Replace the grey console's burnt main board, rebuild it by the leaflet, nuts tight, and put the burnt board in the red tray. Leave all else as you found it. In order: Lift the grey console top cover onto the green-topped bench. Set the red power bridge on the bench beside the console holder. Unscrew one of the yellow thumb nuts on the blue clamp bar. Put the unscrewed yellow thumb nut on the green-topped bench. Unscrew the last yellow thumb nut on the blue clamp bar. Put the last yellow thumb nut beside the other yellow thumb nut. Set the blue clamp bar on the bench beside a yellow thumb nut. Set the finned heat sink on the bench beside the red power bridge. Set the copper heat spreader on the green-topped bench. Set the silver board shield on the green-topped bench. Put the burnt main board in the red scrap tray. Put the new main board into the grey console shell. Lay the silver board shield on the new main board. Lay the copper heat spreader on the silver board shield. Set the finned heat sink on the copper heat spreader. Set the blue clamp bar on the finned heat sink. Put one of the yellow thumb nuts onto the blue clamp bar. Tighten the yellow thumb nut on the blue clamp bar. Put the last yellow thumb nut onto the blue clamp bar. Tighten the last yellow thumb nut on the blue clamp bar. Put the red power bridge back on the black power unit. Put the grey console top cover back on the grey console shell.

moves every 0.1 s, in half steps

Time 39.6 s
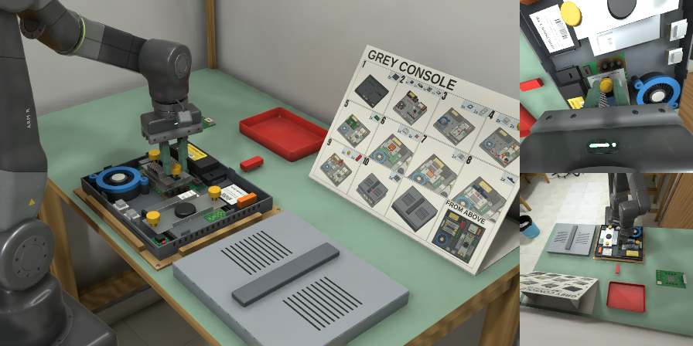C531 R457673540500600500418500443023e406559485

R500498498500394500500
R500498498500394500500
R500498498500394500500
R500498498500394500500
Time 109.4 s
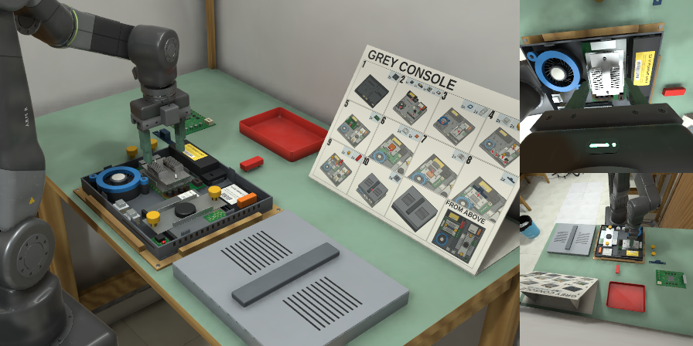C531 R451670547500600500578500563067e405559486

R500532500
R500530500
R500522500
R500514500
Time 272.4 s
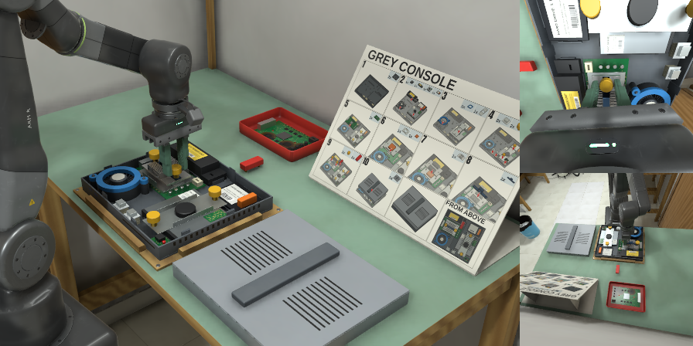C531 R457673540500600500427500432028e407559486

R500496500
R500478498
R500460498
R500454500500496500500
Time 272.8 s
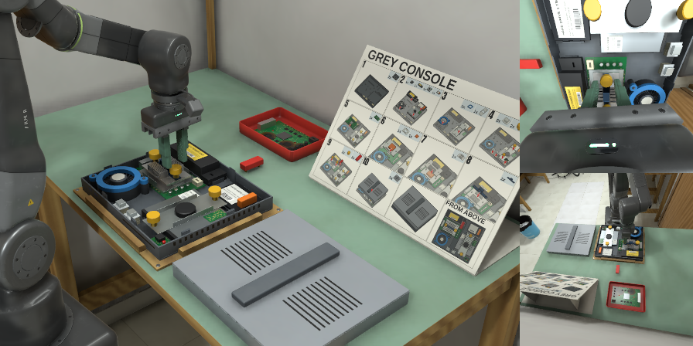C531 R457668540500600500427500431028e405559483

R505458503500488500538
R513472508500470500500
R524486513500448500500
R533496517500426500500
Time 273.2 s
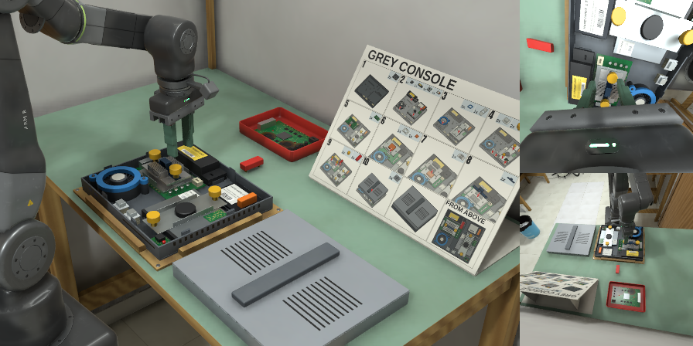C531 R461662542500600500452500412049e405559482

R537500521500410500500
R540500524500406500500
R542498524500404500500
R542500524500404500500
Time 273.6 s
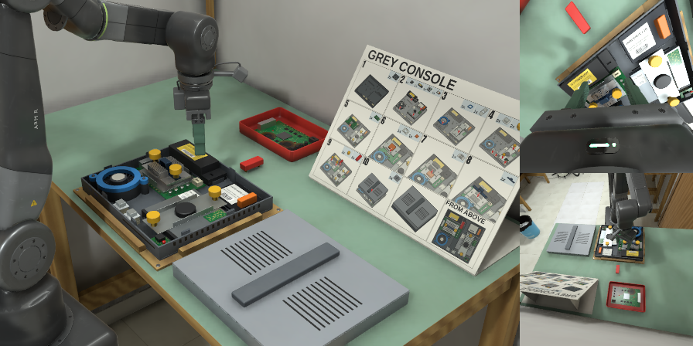C531 R470662548499600500522500403066e411561489

R542500524500404498500
R540500524502404498500
R540498522502404500500
R542498522500404500500
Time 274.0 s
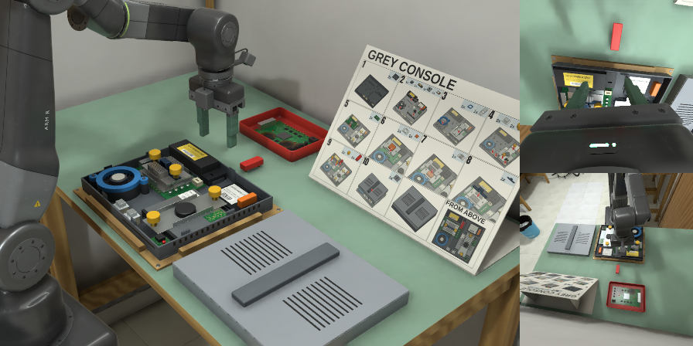C531 R480662553500600500582501443066e417563496

R540500522500404498500
R540500522500404498500
R540498522500404500500
R540498522500408500500
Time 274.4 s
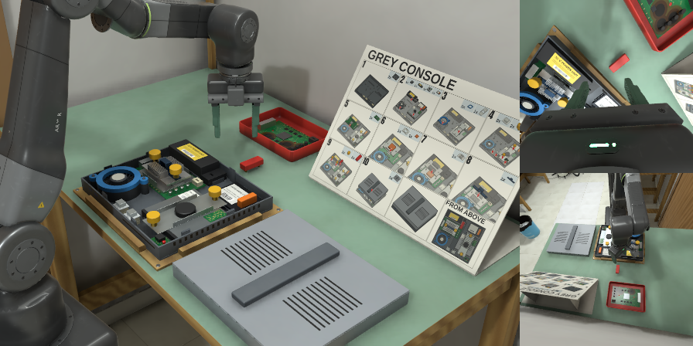C531 R489662559499600500599501513066e424567502

R535500521502416500500
R529506516502430500500
R522512511500444498500
R515528508500464498500
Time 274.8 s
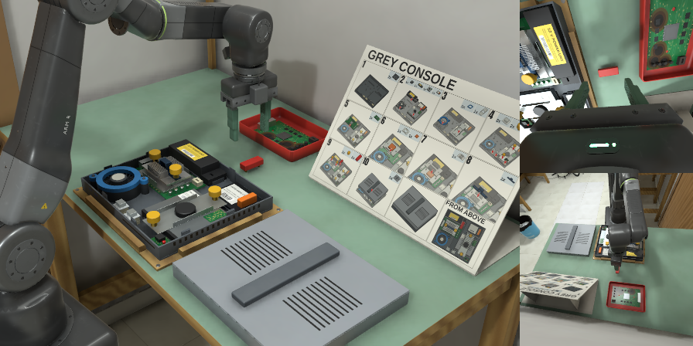C531 R495665562500600500581500559066e429571507

R507542505500482500500
R502538500500492500500
R500524498
R498510498
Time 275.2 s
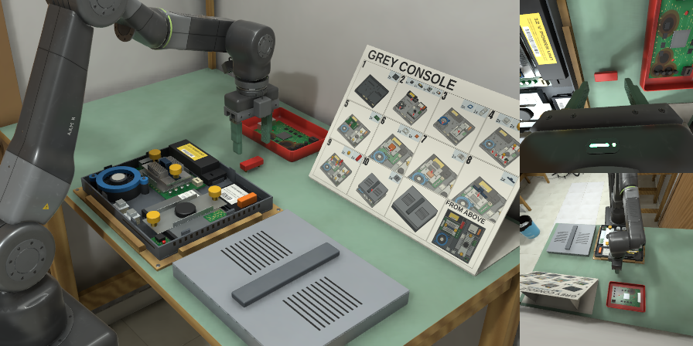C531 R496672563500600500577500563066e431573510

hold
hold
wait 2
R500514498
R500530498
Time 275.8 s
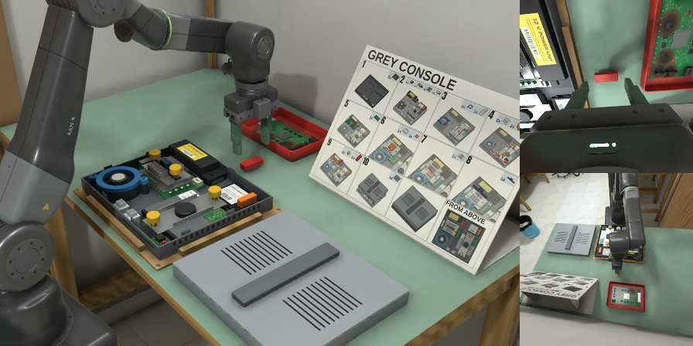C531 R496674563500600500577500563066e432573511

R500538498
R500536498502502500500
R498526498
R498514498
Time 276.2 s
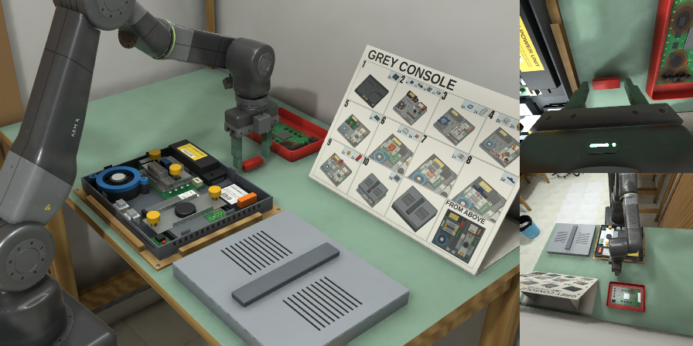C531 R496681562500600500578500563066e434575513

R498506500
R500502500
hold
R500498498500500500460
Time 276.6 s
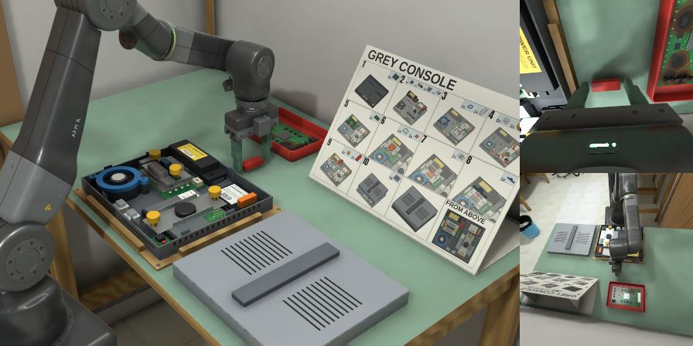C531 R496682563500600501578500563066e434575513

R498498498500500500460
R498498498500500500460
R500498498500500500460
R500500498500500500490
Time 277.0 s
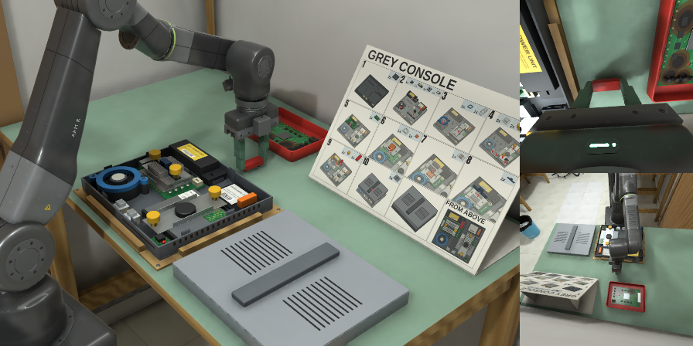C531 R496682562500600500578500563051e434575513

R500500498500500500490
R498498498500500500490
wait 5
R500478500
R500456500
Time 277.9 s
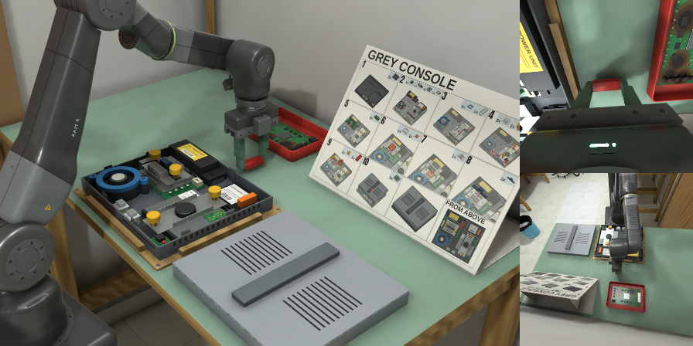C531 R496681563500600500578500563051e433575512

R498434498
R495424497
R486434488
R470454476
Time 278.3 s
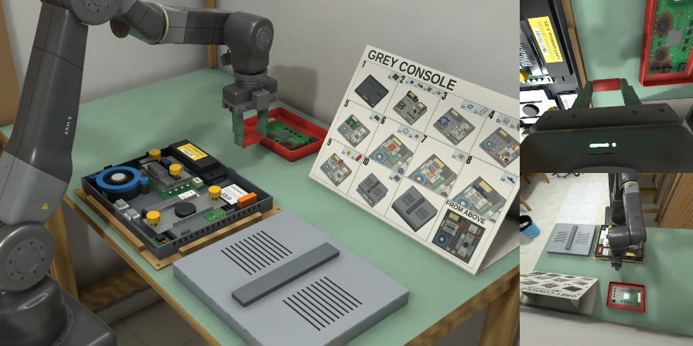C531 R494666562500600500578500563051e429571507

R449474459
R433490447
R429498442
R431502444
